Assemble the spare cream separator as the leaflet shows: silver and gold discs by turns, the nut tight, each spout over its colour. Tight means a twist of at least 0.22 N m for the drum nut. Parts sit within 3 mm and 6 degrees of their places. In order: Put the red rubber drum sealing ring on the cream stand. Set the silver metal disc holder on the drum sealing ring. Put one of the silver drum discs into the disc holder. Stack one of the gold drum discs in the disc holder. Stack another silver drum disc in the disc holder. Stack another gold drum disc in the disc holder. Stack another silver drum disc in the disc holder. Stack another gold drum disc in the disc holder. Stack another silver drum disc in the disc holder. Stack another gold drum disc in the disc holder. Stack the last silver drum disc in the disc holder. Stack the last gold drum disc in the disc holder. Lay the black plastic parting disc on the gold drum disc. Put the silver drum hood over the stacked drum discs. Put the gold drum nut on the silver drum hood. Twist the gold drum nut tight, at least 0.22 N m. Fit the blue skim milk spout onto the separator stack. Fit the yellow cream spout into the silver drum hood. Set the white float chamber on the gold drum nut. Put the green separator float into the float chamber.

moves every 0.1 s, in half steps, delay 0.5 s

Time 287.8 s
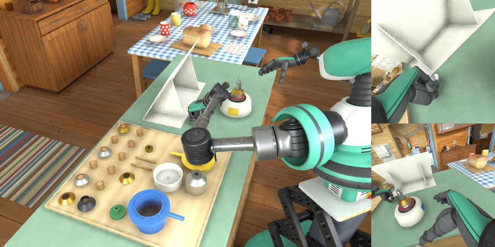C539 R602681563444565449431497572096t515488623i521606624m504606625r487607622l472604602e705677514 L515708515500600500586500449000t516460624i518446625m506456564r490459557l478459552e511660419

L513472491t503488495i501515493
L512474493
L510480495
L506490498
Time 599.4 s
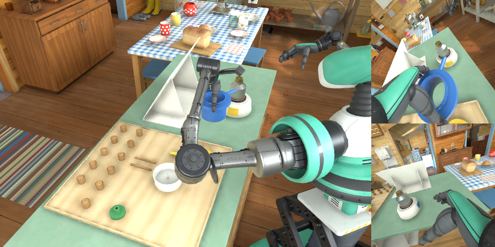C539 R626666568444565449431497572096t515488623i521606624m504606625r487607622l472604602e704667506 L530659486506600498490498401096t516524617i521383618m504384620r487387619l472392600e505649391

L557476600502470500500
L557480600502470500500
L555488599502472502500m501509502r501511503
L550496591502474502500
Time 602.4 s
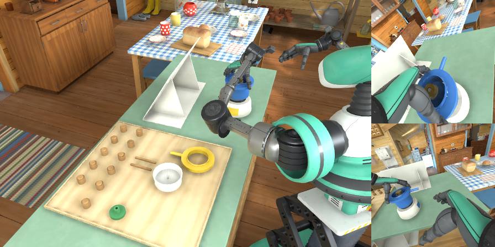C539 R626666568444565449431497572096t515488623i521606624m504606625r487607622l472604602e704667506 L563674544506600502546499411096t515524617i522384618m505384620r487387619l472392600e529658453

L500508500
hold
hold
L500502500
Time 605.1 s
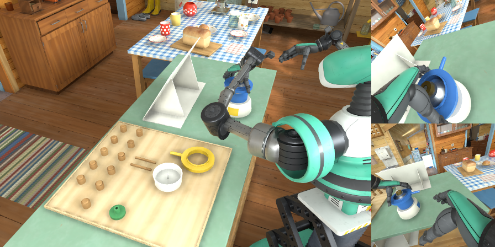C539 R626666568444565449431497572096t515488623i521606624m504606625r487607622l472604602e704667506 L562679544503600501544500410096t517527616i522381616m504382619r487385618l471390598e528660453

hold
hold
hold
L500496500
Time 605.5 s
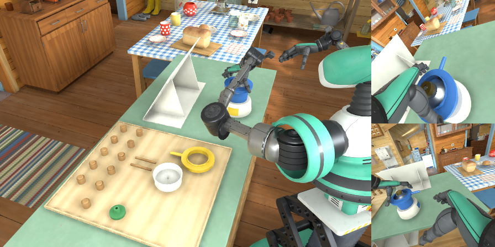C539 R626666568444565449431497572096t515488623i521606624m504606625r487607622l472604602e704667506 L562679544503600501544500410096t514535607i522372608m504373611r488372608l470380589e528660453

L500480500e498484502
L500462496
L493448484500502500500
L484446467500506500500
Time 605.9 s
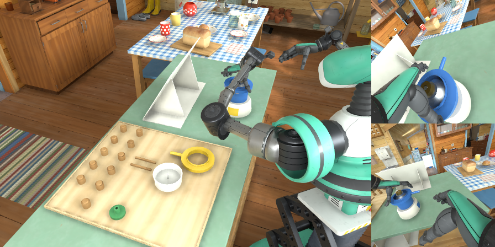C539 R626666568444565449431497572096t515488623i521606624m504606625r487607622l472604602e704667506 L562679544503600501544500410096t515536607i521370607m504369608r488369605l469375584e528660453

L466468440500510500500
L452496417500514500500
L446516403498516500500
L445518399498516500500
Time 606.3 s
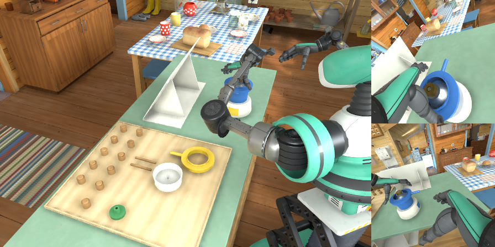C539 R626666568444565449431497572096t515488623i521606624m504606625r487607622l472604602e704667506 L562674543503600502544500410096t515536607i521370607m504369608r488369605l469375583e528657453

L447522401498516500500e444504385
L448524403498518500500
L448528403496518500500
L448528403498516500500
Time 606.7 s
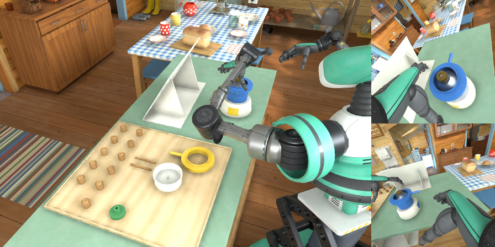C539 R626666568444565449431497572096t515488623i521606624m504606625r487607622l472604602e704667506 L555669530502600502537501407096t515536607i521370607m504369608r488369605l469375583e520657445

L448528403498516500500
L447528401498516500500
L447528401498516500500
L448528403498516498500
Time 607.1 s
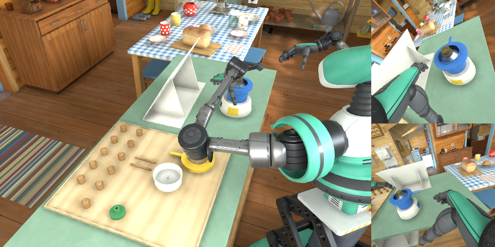C539 R626666568444565449431497572096t515488623i521606624m504606625r487607622l472604602e704667506 L544674511502600502525501403096t515536607i521370607m504369608r488369605l469375583e509659422

L448528403498516498500
L448528403500516500500e565416389
L448528403500514500500e568440405
L448526405500514500500e565462422
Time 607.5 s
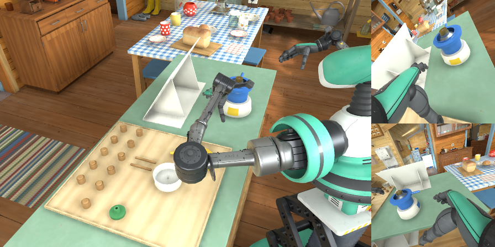C539 R626666568444565449431497572096t515488623i521606624m504606625r487607622l472604602e704667506 L534679493501600501515501401096t515536607i521370607m504369608r488369605l469375583e505651392

L450526411498514500500
L455526421498514500500
L470528446498510500500
L484528471
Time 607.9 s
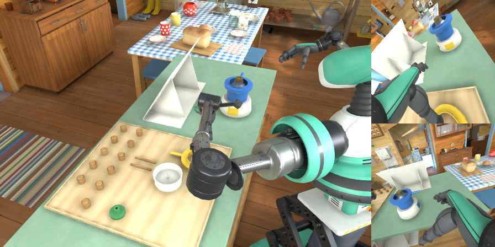C539 R626666568444565449431497572096t515488623i521606624m504606625r487607622l472604602e704667506 L523685474500600500503500400096t515536607i521370607m504369608r488369605l469375583e515632365

L495520488
hold
hold
hold
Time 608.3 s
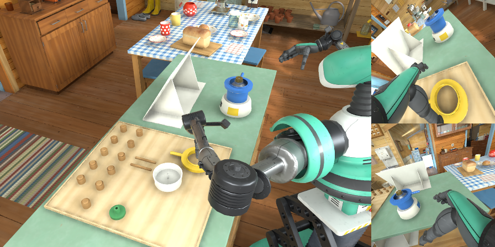C539 R626666568444565449431497572096t515488623i521606624m504606625r487607622l472604602e704667506 L512691454500600500493500400096t515536607i521370607m504369608r488369605l469375583e527627351

L504512502
L508526501
L514536499
L514538499
L512540499
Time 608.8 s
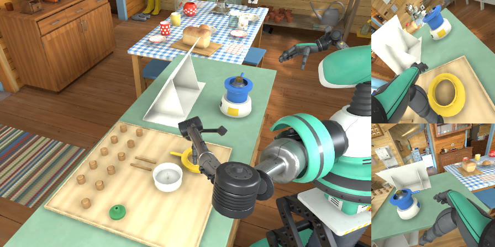C539 R626666568444565449431497572096t515488623i521606624m504606625r487607622l472604602e704667506 L511695452500600500492500400096t515536607i521370607m504369608r488369605l469375583e528627350

L508540499
L504532500
L500524500
L500512500
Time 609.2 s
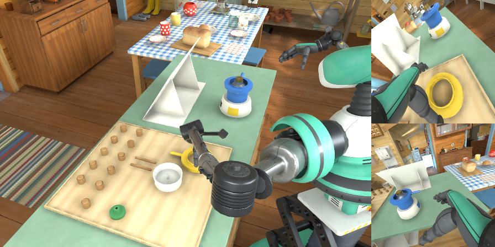C539 R626666568444565449431497572096t515488623i521606624m504606625r487607622l472604602e704667506 L512698452500600499492499400096t515536607i521370607m504369608r488369605l469375583e527627351

hold
hold
hold
Lt500495505i500506505m500506505r500505505l502504505
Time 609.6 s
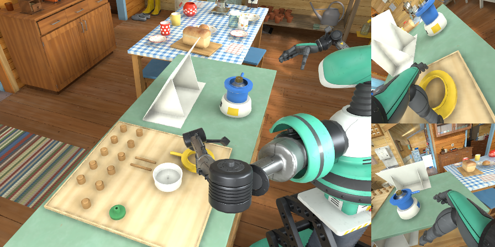C539 R626666568444565449431497572096t515488623i521606624m504606625r487607622l472604602e704667506 L514707452500600499492499400096t515536607i521370607m504369608r488369605l469375583e525627353

hold
Li500506505r500506505l501505505
Lt500497502i500506504m500505504r500507505l501505505
Lt500497502i500505504m500505504r500507505l501504504
Lt500497502i500505504m500505504r500506504l501502502
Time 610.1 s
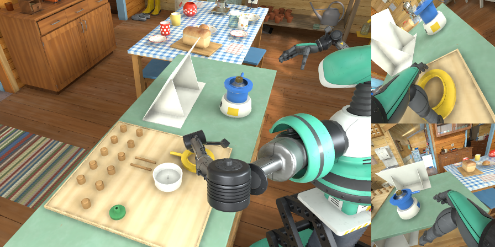C539 R626666568444565449431497572096t515488623i521606624m504606625r487607622l472604602e704667506 L514709452500600499492499400096t515536607i521370607m504369608r488369605l469375583e525627353

Lt500497502i500504504m500505504r500506504l501503503
Lt500497502i500506504m500505504r500505503l500504503
Lt500497502i500507504m500506503r500505503l500504503
Lt500499501i500503501m500504502r500505503l500504504
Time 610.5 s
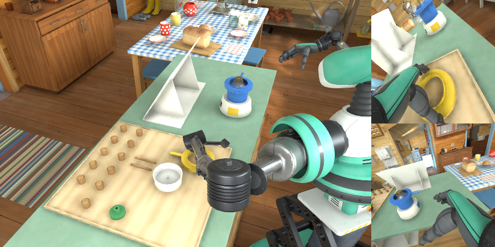C539 R626666568444565449431497572096t515488623i521606624m504606625r487607622l472604602e704667506 L514709452500600499492499400096t515531612i521377613m504376614r488376611l471381590e525627353

Lt500492503i500507502m500503500r500504503l500506505
Lt500483507i500512505m500505501
Lt500475508i500517505m500508501r500505501
L500500500t499478507i500518506m500510502r500507502
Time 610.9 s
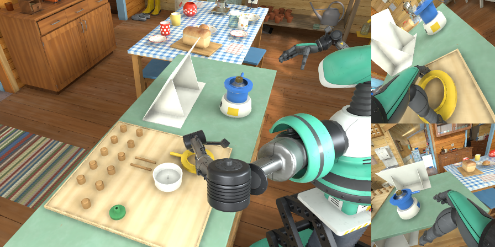C539 R626666568444565449431497572096t515488623i521606624m504606625r487607622l472604602e704667506 L514709452500600499492499400096t515527614i521383618m504382619r488384616l472385594e525627353

hold
Lt498478506r501505502
Lt497478506
L500496500
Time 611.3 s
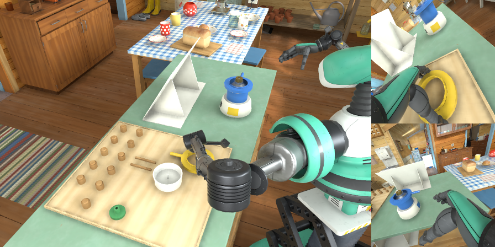C539 R626666568444565449431497572096t515488623i521606624m504606625r487607622l472604602e704667506 L514709452500600499492499400096t516524616i521384618m504383619r488386619l472392600e525627353

L500488500
L500478500
L500466500t497479506m500510502r501506502
L500462500
L500470500
L500482500
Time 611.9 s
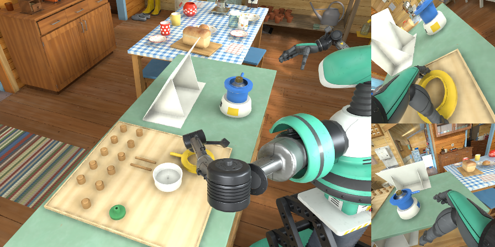C539 R626666568444565449431497572096t515488623i521606624m504606625r487607622l472604602e704667506 L514708452500600499492499400096t516523617i521384618m504383619r488387619l472393600e525627353

L500492500t496480506i499518506
hold
hold
L503490510502496500500
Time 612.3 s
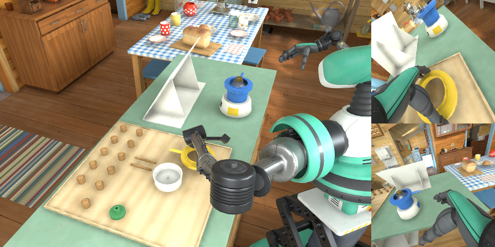C539 R626666568444565449431497572096t515488623i521606624m504606625r487607622l472604602e704667506 L514703452500600499492499400096t516524617i521384618m504383619r488387619l472393600e527626351

L503482522500492500500
L504476538500486500500
L505476552500478498500
L510472565500472498500t497481506e463510541
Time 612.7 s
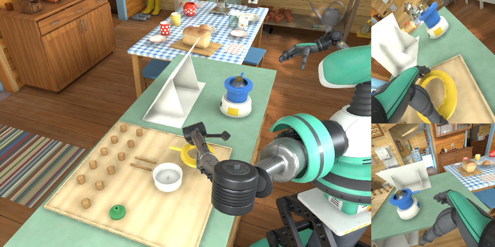C539 R626666568444565449431497572096t515488623i521606624m504606625r487607622l472604602e704667506 L514700452500600499492499400096t515524617i521385619m504383619r488387619l472393600e528626351

L513466575500468500500e453524551
L517462583500464500500e446540562
L520460585502460500500e443556574
L524460585502460500500
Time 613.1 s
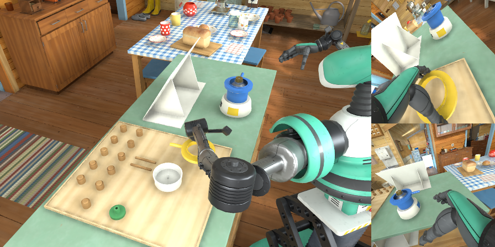C539 R626666568444565449431497572096t515488623i521606624m504606625r487607622l472604602e704667506 L515697456500600499497499400096t515524617i521385619m504383619r488387619l472393600e526625353

L526458584502460500500
L528460584502460500500
L529462582502460500500t498482506e478600648
L533460582500462500500e496578657
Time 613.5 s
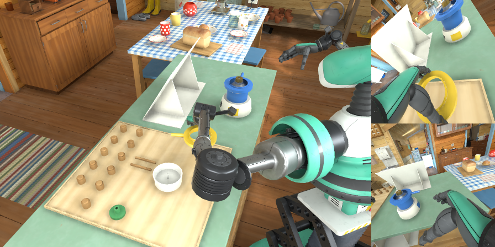C539 R626666568444565449431497572096t515488623i521606624m504606625r487607622l472604602e704667506 L517691471502600499519499402096t515524617i521385619m504384619r488387619l472393600e516630364

L537460580500462500500
L541462577500462500500
L543464575500462502500
L547462575500462502500e538476626
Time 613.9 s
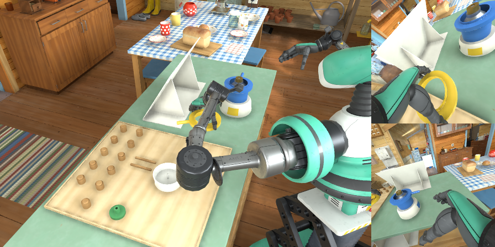C539 R626666568444565449431497572096t515488623i521606624m504606625r487607622l472604602e704667506 L522683488502600501546500411096t514524617i521385619m504384619r488388619l472393600e506648385

L549460575500462500500e539444612
L549460571500462500500e542426597
L549462569500462500500e552424591
L551466569502462502500t499482505m500510502e562420584
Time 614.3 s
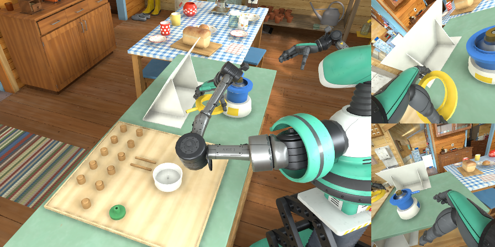C539 R626666568444565449431497572096t515488623i521606624m504606625r487607622l472604602e704667506 L529675504503600502569499428096t515525617i521386619m504384620r488388619l472393600e508661416

L555476569502462502500e569422574
L558488566502462500500e581430571
L558494564502462500500e591446566
L556500558502464500500e594460558
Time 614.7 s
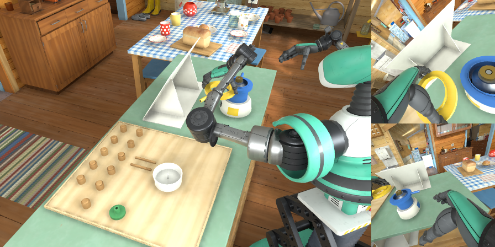C539 R626666568444565449431497572096t515488623i521606624m504606625r487607622l472604602e704667506 L539667520503600503586499450096t514525617i521386619m504384620r488388619l472393600e516652440

L549506549504470502500t497484505m500511503r501506502e589464548
L534520532504480502500e558482526
L517534517502490500500e529494512
L504538506e506502504
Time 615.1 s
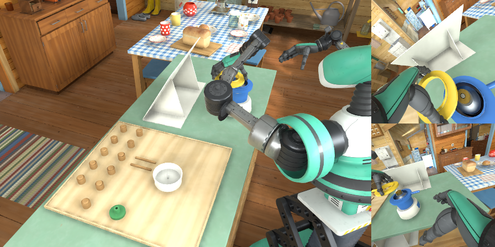C539 R626666568444565449431497572096t515488623i521606624m504606625r487607622l472604602e704667506 L550662534502600503597499475096t516524617i521385619m504384620r488388619l472393600e531636456

L500528500t496484505e498500500
L500514498
hold
hold
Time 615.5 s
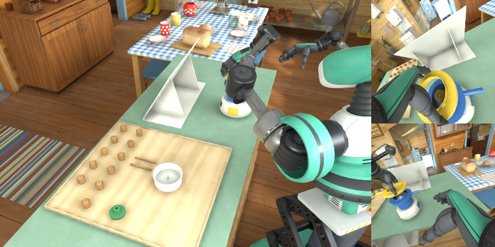C539 R626666569444565449431497572096t515488623i521606624m504606625r487607622l472604602e704667506 L561664544500600505600500497096t516524617i521385619m504384620r488388619l472393600e548630465

hold
L500500500t495485505
hold
hold
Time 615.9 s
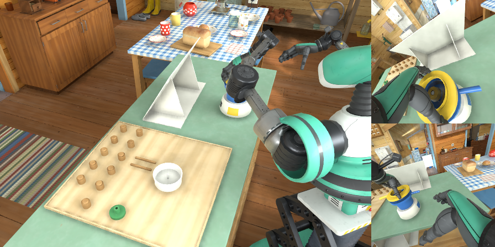C539 R626666568444565449431497572096t515488623i521606624m504606625r487607622l472604602e704667506 L561670545501600505600499498096t516524617i521385619m504384620r488388619l472393600e549630466

hold
L502502500498500500500
L504506500496500498500
L502512500
L500514500498498500500
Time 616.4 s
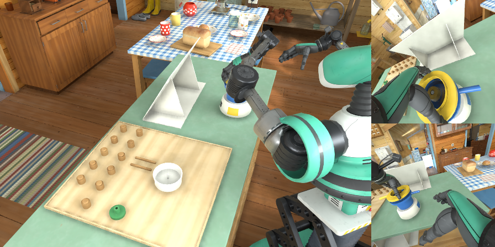C539 R626666568444565449431497572096t515488623i521606624m504606625r487607622l472604602e704667506 L561670545501600505600499498096t515525617i521386619m504385620r488388619l472393600e549630466

Lt498485505m501510502
L500502500500500500500
hold
hold
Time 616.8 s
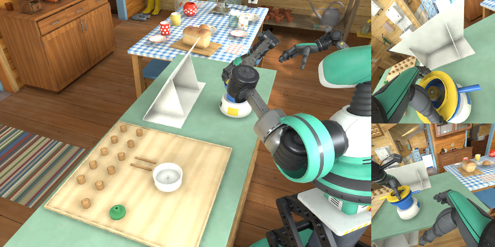C539 R626666568444565449431497572096t515488623i521606624m504606625r487607622l472604602e704667506 L562671545501600504600499498096t514525617i521386619m504385620r488388619l472393600e550630466

hold
L500502498
hold
L500504500
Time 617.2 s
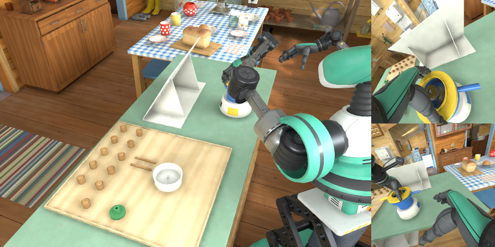C539 R626666568444565449431497572096t515488623i521606624m504606625r487607622l472604602e704667506 L562673545501600503600499498096t514525617i521386619m505385620r488389619l472393600e550631467

Lt499485505m500510502
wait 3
Lt502492503i499508503m500505501r500503501
Lt499500500i500500501m500500501r500500501
Lt499501499i500499499m500499499r500499499l500499499
Lt498502498i500499499m500499499r500499499l500498499
Lt498502498i500499498m500498498r500498498l500497498
